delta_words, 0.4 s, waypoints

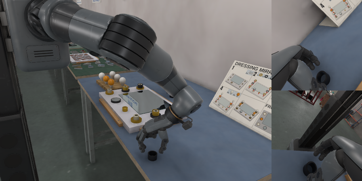R 65 465 621, -3 100 0, -98 -3 17, 47, tips 17 15 124, 27 80 125, 6 78 125, -13 40 66. L 236 465 1199, 4 100 0, -99 4 -15, 47, tips 17 -15 123, 27 -80 125, 6 -78 125, -13 -40 66. Base. Camera 507, 0 36 93, 100 -1 0

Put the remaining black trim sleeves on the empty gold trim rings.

R down 21 tipaway 0 close 14t500506500i499490500m500492500r500500499 L right 1 down 21 away 1 tipaway 0 close 14t500494500i499509500m500510500r500500499 B500500500
